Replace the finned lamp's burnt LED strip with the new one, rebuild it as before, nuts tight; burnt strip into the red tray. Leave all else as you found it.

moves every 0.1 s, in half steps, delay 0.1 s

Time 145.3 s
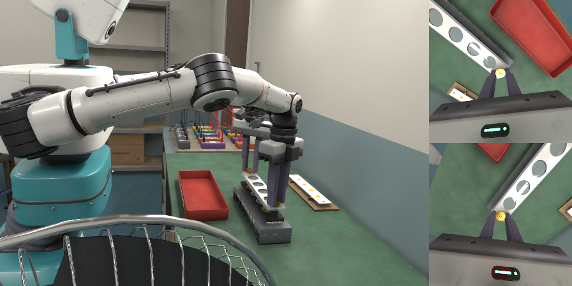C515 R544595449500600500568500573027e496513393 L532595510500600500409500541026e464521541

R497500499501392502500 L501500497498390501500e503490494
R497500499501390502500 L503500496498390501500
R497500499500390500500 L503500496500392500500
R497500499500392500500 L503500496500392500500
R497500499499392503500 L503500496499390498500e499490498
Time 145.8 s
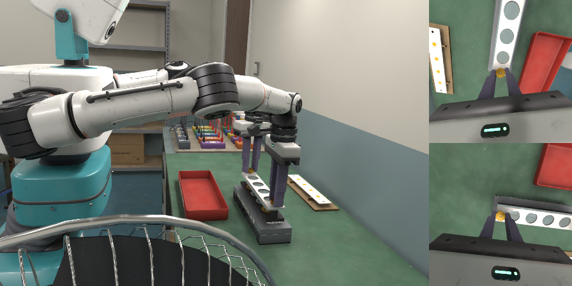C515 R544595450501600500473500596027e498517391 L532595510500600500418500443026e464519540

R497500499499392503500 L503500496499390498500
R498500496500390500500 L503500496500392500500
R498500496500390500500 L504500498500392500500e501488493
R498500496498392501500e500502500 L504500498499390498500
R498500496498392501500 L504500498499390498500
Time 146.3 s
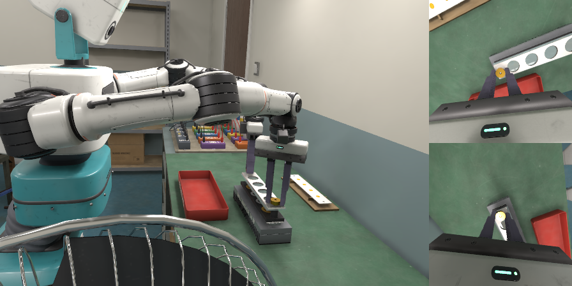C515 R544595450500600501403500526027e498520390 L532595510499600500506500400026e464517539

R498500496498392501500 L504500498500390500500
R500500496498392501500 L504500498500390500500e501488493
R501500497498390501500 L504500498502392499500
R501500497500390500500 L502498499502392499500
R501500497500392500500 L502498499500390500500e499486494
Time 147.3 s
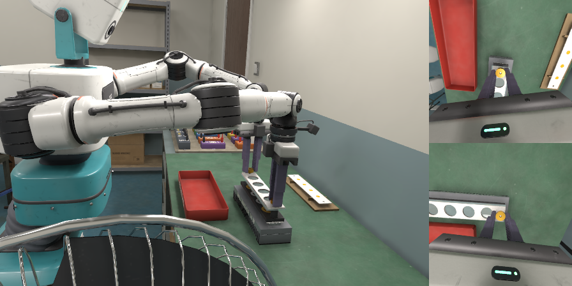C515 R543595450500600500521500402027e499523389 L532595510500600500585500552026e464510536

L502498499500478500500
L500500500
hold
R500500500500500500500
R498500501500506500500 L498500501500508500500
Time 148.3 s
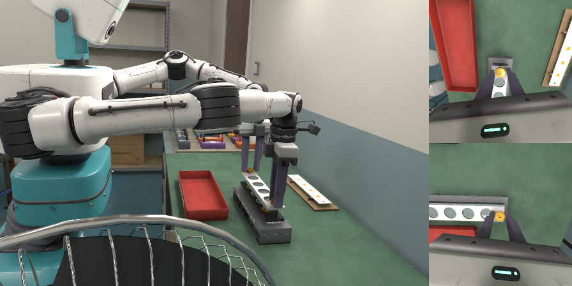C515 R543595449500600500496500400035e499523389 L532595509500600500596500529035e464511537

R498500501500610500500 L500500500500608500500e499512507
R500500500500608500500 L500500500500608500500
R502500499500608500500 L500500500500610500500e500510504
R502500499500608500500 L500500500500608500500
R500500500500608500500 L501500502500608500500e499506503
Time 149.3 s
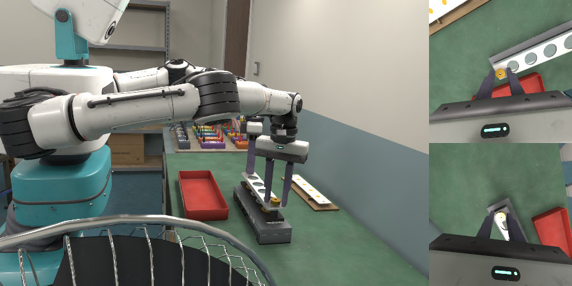C515 R543595449500600500414500550035e498519390 L532595510500600500481500402035e464518540

R500500500500608500500 L500500500500608500500
R500500500500608500500 L500502500500608500500
R500500500500610500500 L500502500500608500500e497508504
R500500500500610500500 L501500502499608498500
R500500500500608500500 L500498500500610500500e498500501
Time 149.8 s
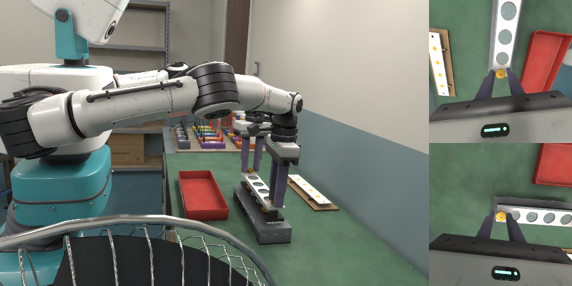C515 R543595449500600500499500600035e497516391 L532595510500600500406500465035e464520540

R500500500500608500500 L500500500500610500500
R500500500498608501500 L499500498500608500500
R500500500498608501500e493484513 L500502500500608500500
R500500500500608500500 L500500500499608498500
R500498500500608500500 L500500500499608498500e499502503
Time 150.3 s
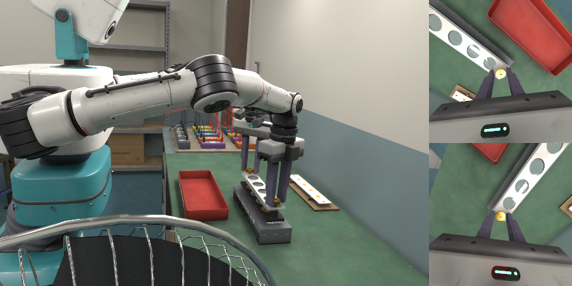C515 R543595449500600500585500553035e496513393 L532595510500600500422500563035e465522541

R500500500500610500500 L500502500500610500500
R500500500500610500500 L502500499500610500500
R500500500500600500500 L500500500500600500500e500502500
R500500500498562501500 L500500500500562500500
R500500500498522501500 L500500500500522500500
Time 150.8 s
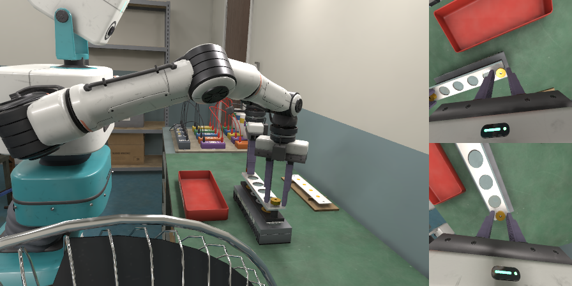C515 R543595449500600500590500457035e495509395 L532595510500600500511500599035e465524541

R500500500500504500500 L500500500500504500500
R500500500500500500487 L500500500500500500487
hold
hold
hold
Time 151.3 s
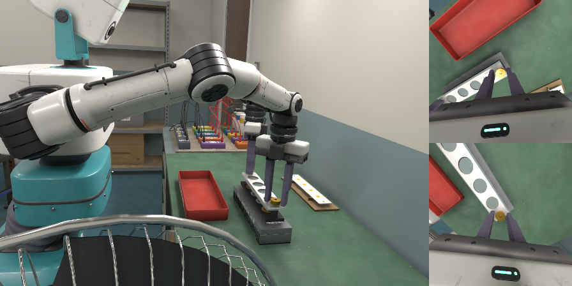C515 R544595450500600500585500448035e495509396 L532595510500600500521500598032e465524541

hold
hold
L499500498500500500495
R499500498500500500494
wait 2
R499500498500454500500 L499500498500454500500
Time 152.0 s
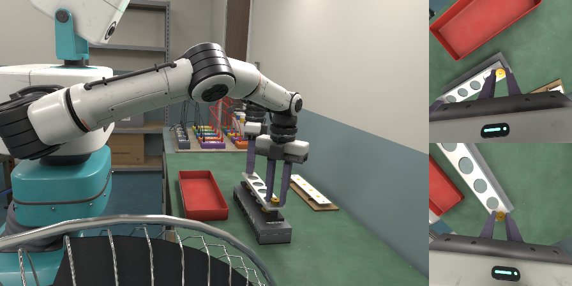C515 R543595450500600500585500448027e495509396 L532595510500600500521500598026e465524541

R499500498500408500500 L499500498500408500500
R499500498500392500500 L499500498500392500500e498494501
R499500498500392500500 L499500498500390500500
R499500498500392500500 L501500497500390500500e497492499
R499500498500390500500 L501500497500392500500
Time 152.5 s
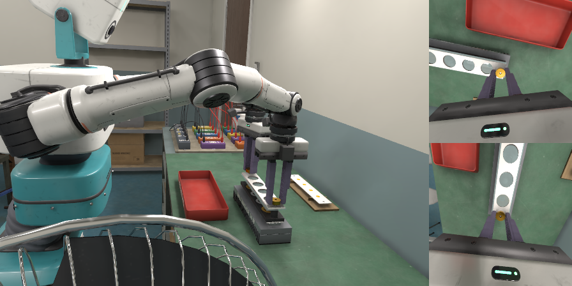C515 R543595450500600500596500529027e496511394 L532595510500600500441500580026e464523541

R499500498500390500500 L501500497500392500500e499492498
R499500498500390500500 L501500497500390500500
R499500498501390502500 L501500497500390500500e502488495
R499500498501392502500 L501500497500390500500
R499500498500392500500 L503500496500390500500
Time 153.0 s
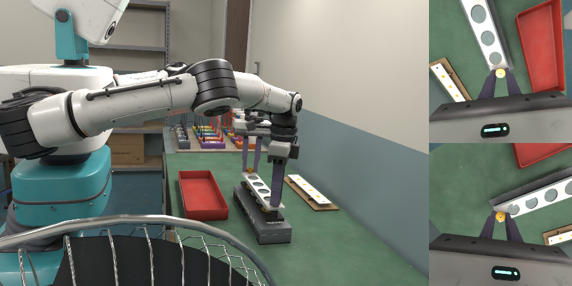C515 R543595450500600500524500597027e497515392 L532595510500600500400500491026e464520541

R499500498500390500500 L503500496500390500500e502492495
R499500498500390500500 L503500496500390500500
R499500498500392500500e503502501 L503500496500392500500
R499500498500392500500 L503500496500392500500
R499500498500390500500 L503500496499390498500e502486495
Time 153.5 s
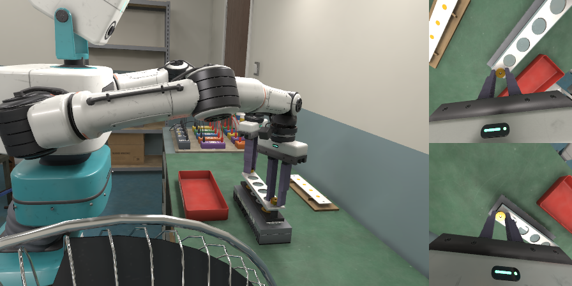C515 R543595450500600500429500571027e498517390 L532595510499600500456500410026e464519540

R499500498498390501500 L504500498499390498500
R499500498498392501500 L504500498500390500500
R499500498500392500500 L504500498500390500500e498492496
R499500498500392500500 L504500498501390497500
R499500498498390501500 L504498498502390499500e499486494
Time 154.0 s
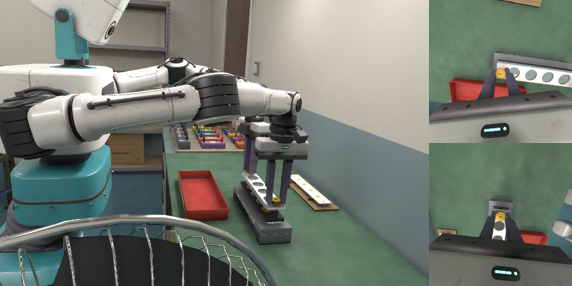C515 R543595450500600500403501476027e498520389 L532595510499600500555500416026e464516539

R499500498498390501500 L504498498500390500500
R499500498500392500500 L504498498500392500500e500486491
R499500498500392500500 L502498499500392500500
R499500498498392501500 L502498499500390500500
R499500498498392501500 L502498499500390500500e500484491
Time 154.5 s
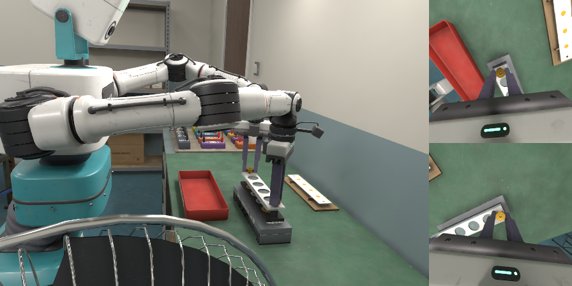C515 R543595450500600500471500404027e499522389 L532595510500600500600500503026e464513538

R500500500500390500500 L502500499500390500500
R500500500500398500500 L502498499502398499500
R500498500500438500500 L500498500500438500500
R500496500500478500500 L500496500500478500500
R500494500 L500494500
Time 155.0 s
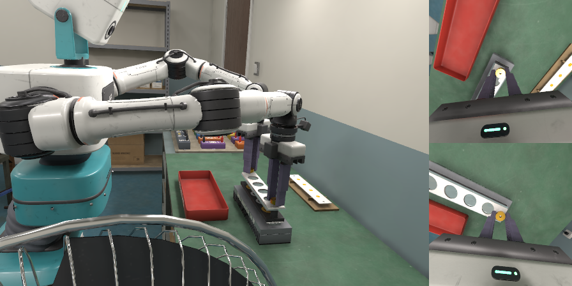C515 R543595450500600500548500412027e499524389 L532595510500600500567500574026e464510536

R500494500 L500494500
R500496500 L500496500
hold
hold
hold
R500490500 L500490500
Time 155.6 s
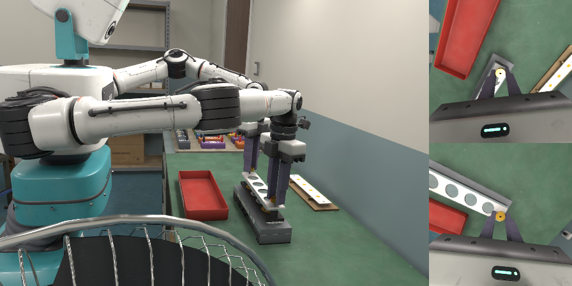C515 R543594449500600500548500412027e499524389 L532594509500600500567500574026e464509536

R500478500 L500478500500502500500e495484496
R500466496500508500500 L497466504499508498500
R499462489500520500500 L496462509500518500500
R499474480500536500500 L494472519500536500500
R500490473498552501500e498484479 L491488525500554500500
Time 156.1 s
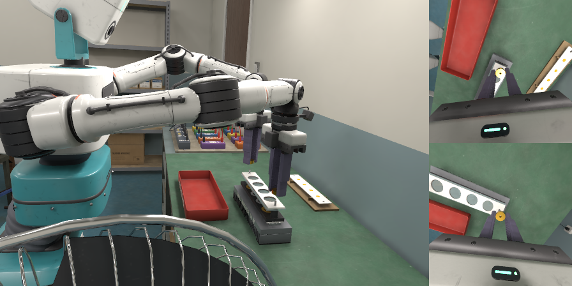C515 R543587448501600500538500408027e499520388 L532587511500600500575500567026e463506536

R499500464499570503500e498486470 L488502533500572500500
R501504459500582500500 L486512539501582502500
R500518457500586500500 L485530540501588502500e486520530
R499536455500586500500 L485548540500588500500e485526532
R500556457500584500500 L485558540500586500500e485530532
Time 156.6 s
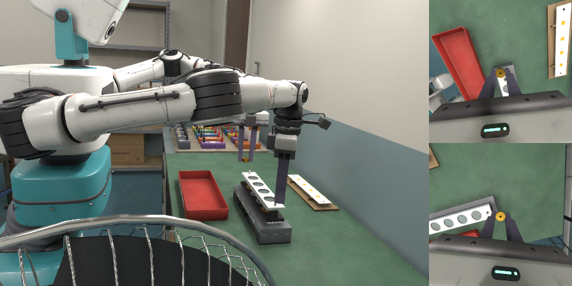C515 R543589438500600500469500405027e498518379 L528590520500600500600500500026e459509544

R500572462501578502500 L485564537500582500500
R499584469501564502500 L489570531500566500500
R499586476500546500500 L491576523500550500500
R500576487499528498500 L496572513500530500500
R502564495500512500500 L498564505500514500500
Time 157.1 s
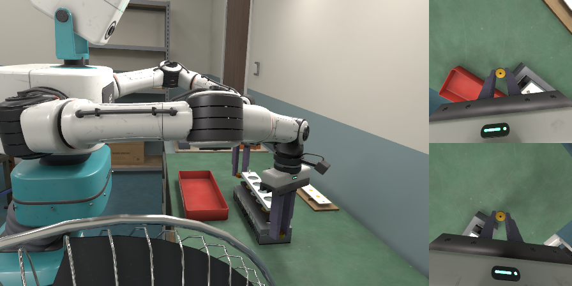C515 R543610429500600500421500439027e499525371 L525610529500600500581500442026e456520551

R502550499500504500500 L499550503e509522495
R499538498 L500538500e506512495
R500524500 L500524500
R500514500500500500519 L500514500500500500520
L500506500
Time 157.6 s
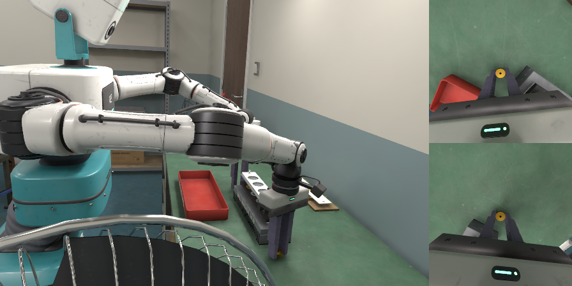C515 R543621428500600500419500442027e499532371 L525621529500600500579500439026e458526550

hold
hold
hold
hold
hold
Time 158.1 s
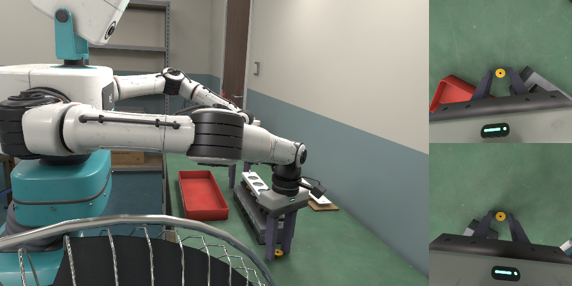C515 R543621428500600500419500442046e499532372 L525621529500600500579500439046e458526550

hold
R500498500 L500490500
R500494500 L500478500
R498488501 L500456500
R500484500 L500436500
R499478498 L500416500e486454503
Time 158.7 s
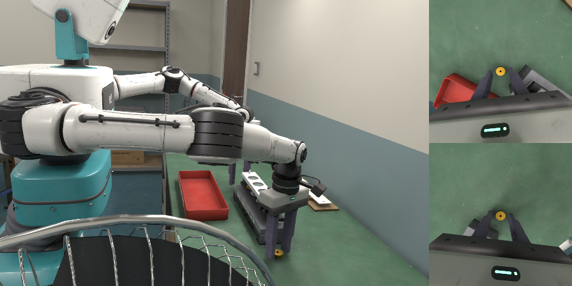C515 R543620428500600500419500442046e499531371 L525616529500600500579500439046e458524551

R500472496500502500536 L497406499500502500539
R502470495 L499406494500508500500
R503472492500504500500 L504418487500518500500
R502474486500508500500 L508440473500536500500
R501474481500508500500 L510462459501554502500
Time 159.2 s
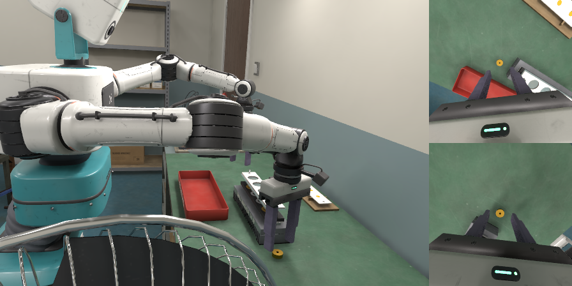C515 R544613427500600500418500443073e499528369 L525592528501600500575499434065e454513551

R505472479500510500500 L513482448501570502500e525494469
R505470475500512500500 L518498439500582500500e527500466
R503466471500514500500 L518504434500588500500e529508465
R506462468500514500500 L517504433500590500500e528508463
R505460466500516500500 L519502432499590498500
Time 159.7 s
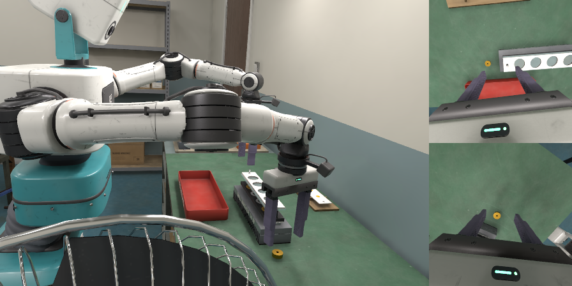C515 R545605421500600500412500452082e497523364 L529587513500600500517500401085e461512543

R505460466500516500500 L517504433499588498500
R506464468498514501500e492480484 L518504434500588500500
R506468472498514501500e491478487 L518504434500590500500
R504474478500512500500 L518504434499590498500
R502476478500510500500 L516506435499586498500
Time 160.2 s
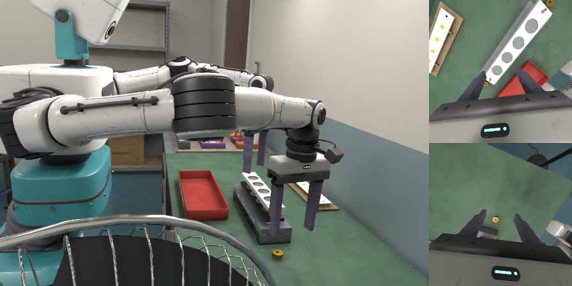C515 R546594412500600500406500465082e495518358 L534588495500600500437500422085e469516531

R502480483500506500500 L515506442500576500500e519508450
R502486487500504500500 L514504452500564500500
R503492492500504500500 L510502468499544498500
R502494495 L505502479499526498500
L503500492501512497500
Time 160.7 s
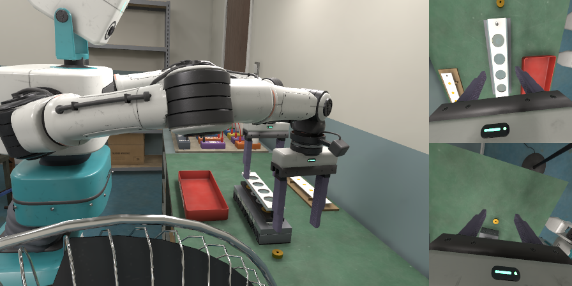C515 R547590408500600500404501471082e493516355 L538589481499600500403499476085e473519519

L501500497500504500500
hold
L500500500500500500500
hold
L501502502
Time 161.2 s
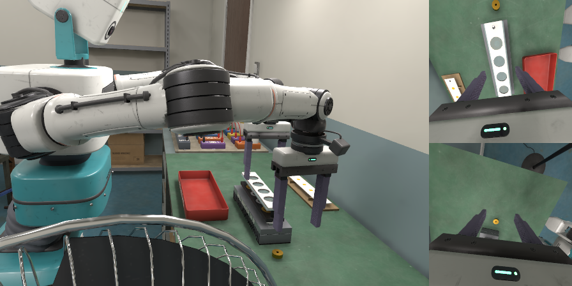C515 R547589408500600500404500471082e493516355 L538589479500600500402500482085e474519518

L501516502
L500534500
L497548499500498500500
L498552501
L501538502
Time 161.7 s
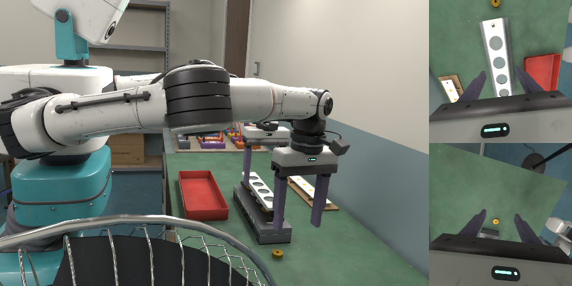C515 R547589408500600500404500471082e493516355 L538596479500600500402500481085e474522519

L500520500
hold
L500502500
L500500500500500500464
hold
hold
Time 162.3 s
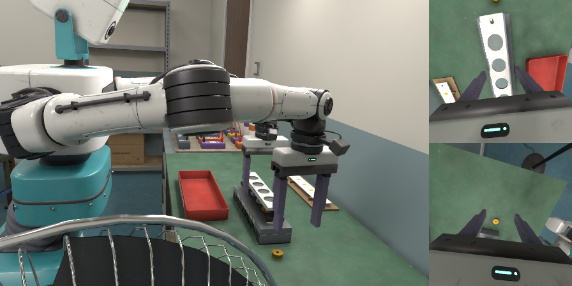C515 R547589408500600500404500471082e493516355 L538601480500600500402500481085e474525519

hold
hold
hold
hold
L500500500500500500493
L500500500500500500504
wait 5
L500494500
L500484500e499486498
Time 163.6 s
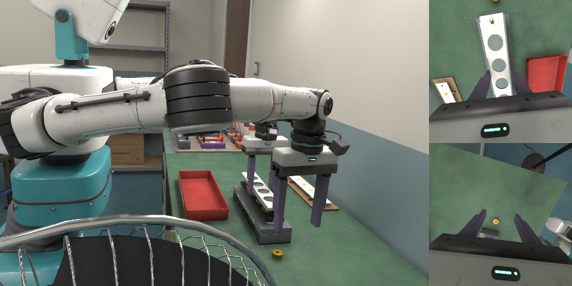C515 R547589408500600500404500471082e493516355 L538601480500600500402500481055e474525519

L502468499e498478496
L499456498e496476500
L493452499e494474505
L483456502
L470468502
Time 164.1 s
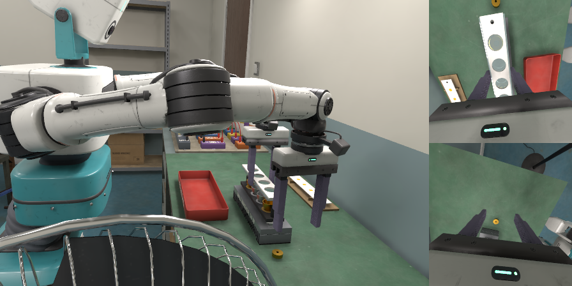C515 R547589408500600500404500471082e493516355 L537593480500600500402500481055e474520519

L454480503
L437486504
L423488504e471474553
L419488504
L420490503
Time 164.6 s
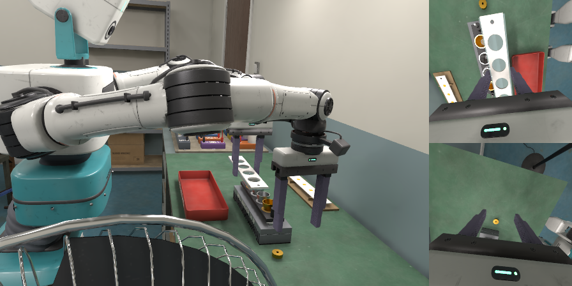C515 R547589408500600500404500471082e493516355 L523587480501600500402501481055e468514531

L434492503
L449494502
L464496501
L480498501
L491498500
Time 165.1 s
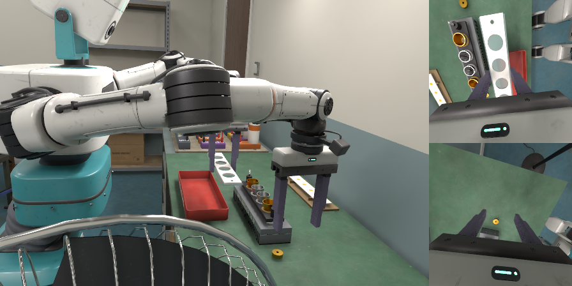C515 R547589408500600500404500471082e493516355 L507585481500600500402500481055e462511541

hold
hold
hold
B499500502
B498500509
B497500520
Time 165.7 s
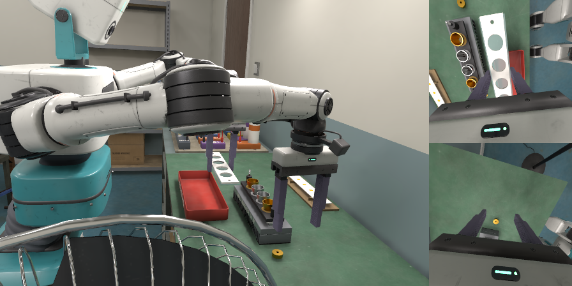C515 R547589408500600500404500471082e493516355 L506585481500600500402500481055e461511541

R499498503 L499498503 B495500530
B493500539
R499498503 B492500548
B491499556
B490499563
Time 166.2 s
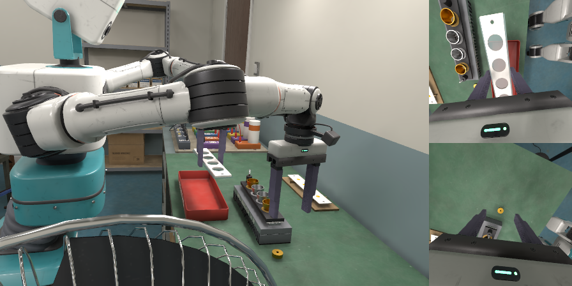C515 R546589426500600500409500460082e500516367 L496585494500600500405500469055e445511548

L498500501 B489499569
R498500501 B488499573
B487499576
R500500500500500500500 L500498500 B487499579
R500500500 B487499580
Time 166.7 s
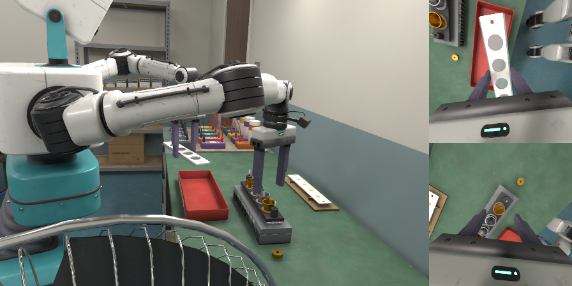C515 R538589464500600500422500437082e509516394 L472585515500600500417500445055e408511554

B487499578
B487500576
B488500572
B489499568
B490499562
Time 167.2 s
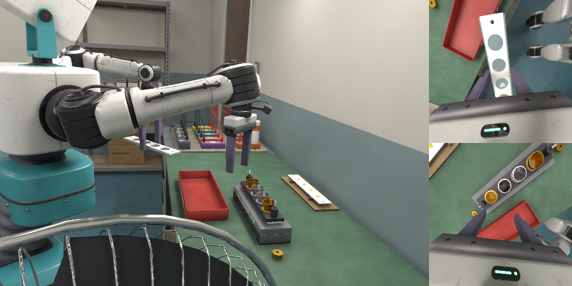C515 R518589501500600500444500417082e510516427 L440585531500600500436500423055e367511549

B491499555
B492500547
R502500499 B493500538
L502498499 B495500528
B497500518
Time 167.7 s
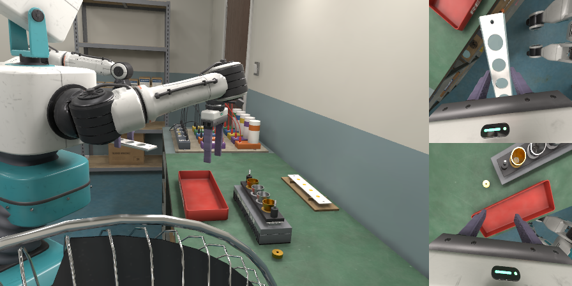C515 R499589522500600500462500408082e506516448 L416585536500600500453500412055e341511539

R502500499 B499500508
R503500496 L503500501
hold
R500500500
hold
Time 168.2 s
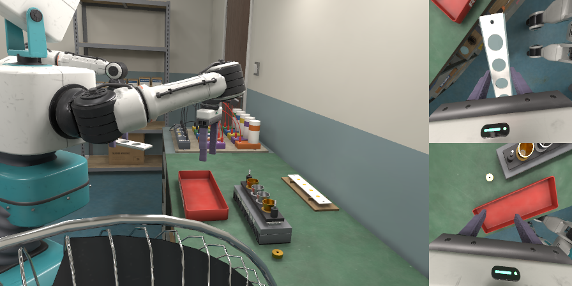C515 R496589525500600500465500406082e505516450 L412585537500600500456500410055e337511537

hold
hold
R505500493500504500500
R515500485500510500500
R528498472500518500500
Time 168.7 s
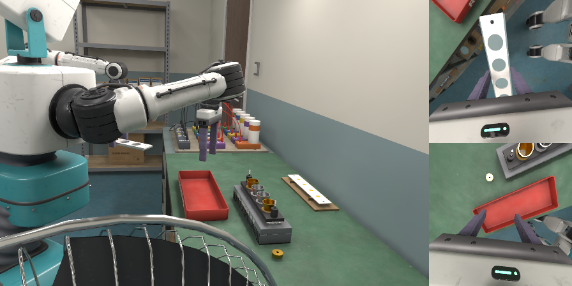C515 R496589524500600500464500407082e505516450 L412585537500600500456500410055e337511537

R540498459500528500500
R552496444500536500500
R562498434500542500500
R565498430500546500500
R566498432498548501500
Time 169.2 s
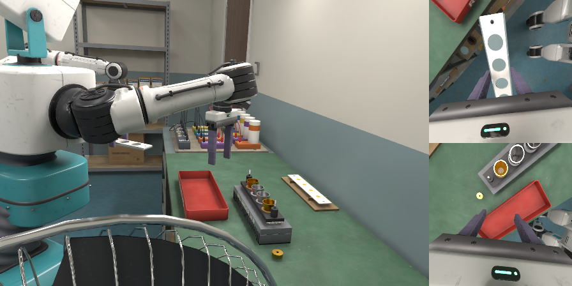C515 R508589512500600500439501421082e512516437 L412585537500600500456500410055e337511537

R566502432498546501500
R567506429500546500500e515504434
R565516430500546500500
R562524434498544501500
R555528442497538499500
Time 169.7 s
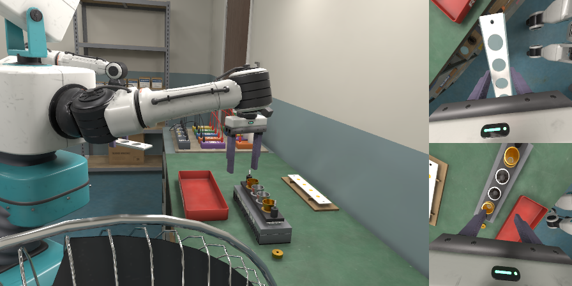C515 R526590493500600501411500455082e517518418 L412585536500600500456500410055e337511537

R546524454499530498500
R529516469500522500500
R519508481500514500500
R509504491
hold
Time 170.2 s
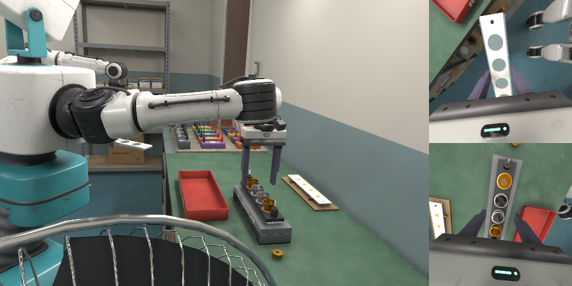C515 R537595482499600500402499480082e518522409 L412585536500600500456500410055e337511537

hold
hold
R502504495
R506514490500502500500
R504528491
R502538495500502500500
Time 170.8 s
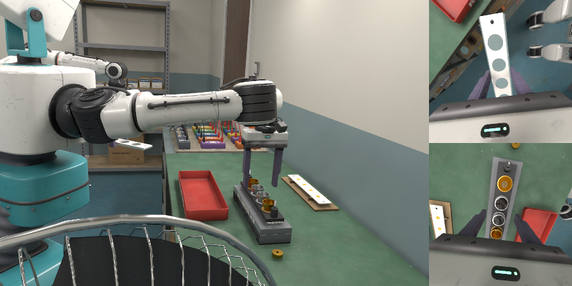C515 R537597480500600500402500480082e518523408 L412585537500600500456500410055e337511537

R502542499
R500538500
R500528500
R500516500
R500506500
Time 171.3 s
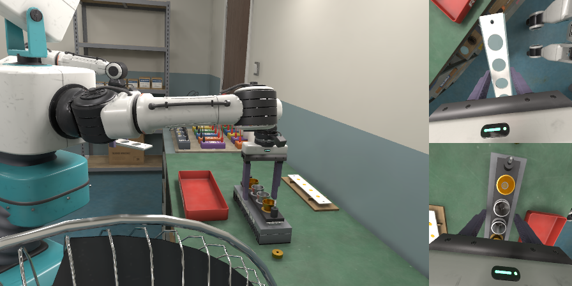C515 R538607480500600500402500481082e519526408 L412585537500600500456500410055e337511537

hold
R500500500500500500464
hold
hold
hold
hold
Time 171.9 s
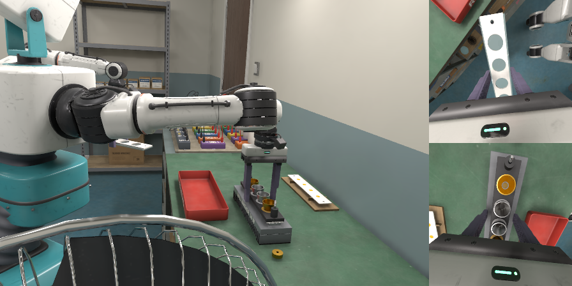C515 R538608480500600500402500481063e519526408 L412585537500600500456500410055e337511537

hold
hold
R500500500500500500493
R500500500500500500504
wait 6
R500492500
R500480500
R500462500
R500446500e497480495
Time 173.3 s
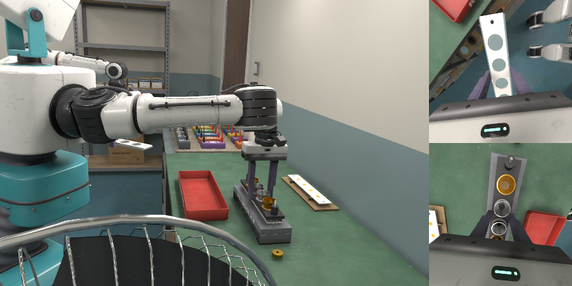C515 R538605480500600500402500481051e519526408 L412585537500600500456500410055e337511537

R499434498
R501430497
R509442491
R517460480
R528480467
